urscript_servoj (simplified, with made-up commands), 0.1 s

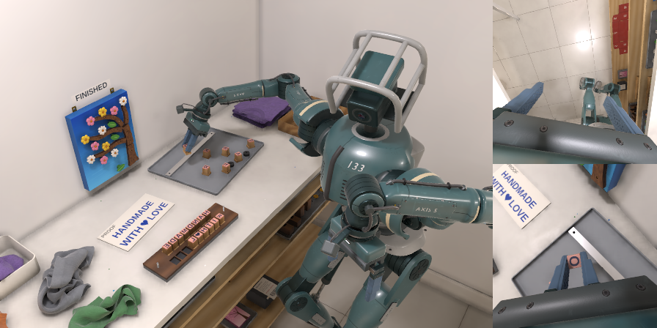R joints 98 112 -99 97 -84 59 -20, 343 -615 907, 50 1 -87, 4 -100 1, 21. L joints -9 128 31 99 131 -99 27, 369 348 1164, 0 0 -100, 0 -100 0, 110. Torso joints 340. Base. Camera 866 832 1927, -38 -71 -59, -88 48 -1
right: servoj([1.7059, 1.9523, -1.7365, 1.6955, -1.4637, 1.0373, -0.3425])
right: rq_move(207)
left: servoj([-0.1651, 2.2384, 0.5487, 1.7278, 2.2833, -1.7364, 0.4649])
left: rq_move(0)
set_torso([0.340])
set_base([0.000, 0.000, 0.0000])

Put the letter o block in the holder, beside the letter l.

right: servoj([1.6743, 1.9055, -1.7121, 1.8497, -1.5233, 1.0178, -0.1832])
right: rq_move(230)
left: servoj([-0.1646, 2.2467, 0.5543, 1.7122, 2.2905, -1.7470, 0.4595])
set_torso([0.335])
set_base([0.000, 0.000, -0.0001])
